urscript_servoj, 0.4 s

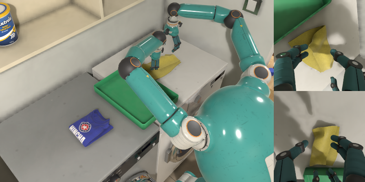R joints 139 63 -97 77 112 -89 -145, 610 -210 94, 4 0 -100, -99 -10 -4, 60, tips 0 -39 145, 12 38 146, -12 39 147. L joints 146 42 -99 89 -80 61 45, 586 -56 79, 35 -20 -91, 77 -49 41, 60, tips 0 39 145, 12 -38 146, -12 -38 147. Torso joints 336. Base. Camera -213 726 1003, 53 -44 -72, -65 -76 -1
servoj([2.4238, 1.1074, -1.6935, 1.3360, 1.9512, -1.5469, -2.5369]) # right
rq_move(133) # right
set_thumb([0.000, -0.039, 0.145]) # right
set_index([0.012, 0.038, 0.146]) # right
set_middle([-0.012, 0.039, 0.147]) # right
servoj([2.5395, 0.7301, -1.7283, 1.5516, -1.3880, 1.0730, 0.7934]) # left
rq_move(135) # left
set_thumb([0.000, 0.039, 0.145]) # left
set_index([0.012, -0.038, 0.146]) # left
set_middle([-0.012, -0.038, 0.147]) # left
set_torso([0.336])
set_base([0.000, 0.000, 0.0000])

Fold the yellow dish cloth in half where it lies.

rq_move(132) # right
servoj([2.5100, 0.6877, -1.6943, 1.4293, -1.3062, 1.1665, 0.5387]) # left
rq_move(146) # left
set_thumb([0.000, 0.036, 0.146]) # left
set_index([0.012, -0.035, 0.146]) # left
set_middle([-0.012, -0.036, 0.147]) # left
